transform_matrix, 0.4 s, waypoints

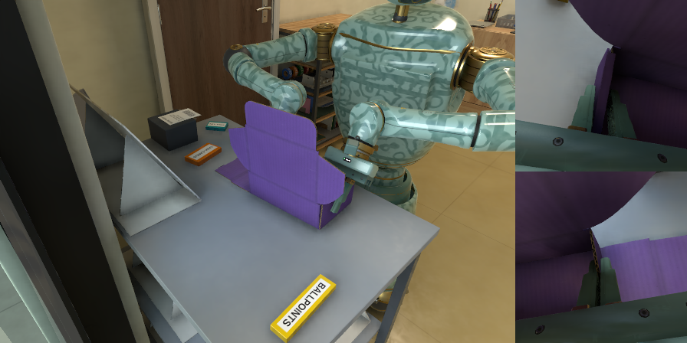R 610 -99 43, 57 3 -82, 1 -100 -3, 2. L 605 109 49, 57 -3 -82, -2 -100 2, 17. Base. Camera 1159 381 534, -62 -55 -55, -66 75 0
right matrix: 0.820 0.011 0.572 0.610 -0.007 -1.000 0.028 -0.099 0.573 -0.027 -0.819 0.043; gripper: 0.002
left matrix: 0.823 -0.024 0.568 0.605 -0.009 -1.000 -0.029 0.109 0.568 0.018 -0.823 0.049; gripper: 0.017
base: 0.000 0.000 0.000

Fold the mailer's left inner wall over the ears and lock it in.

right matrix: 0.819 0.007 0.573 0.611 0.003 -1.000 0.007 -0.101 0.573 -0.004 -0.819 0.042; gripper: 0.000
left matrix: 0.819 -0.025 0.573 0.605 -0.015 -1.000 -0.023 0.111 0.574 0.010 -0.819 0.052; gripper: 0.009
